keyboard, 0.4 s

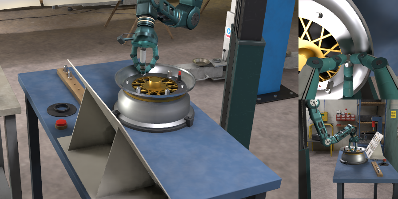R 10 684 1654, 0 100 0, 10 0 100, 8, tips 0 -12 151, 11 6 151, -11 6 151. Base. Camera 813, 2 44 90, 100 -4 0

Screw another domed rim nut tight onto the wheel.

> r12 e1 z2 thumb 0 -28 18 index 36 19 32 middle -36 20 33
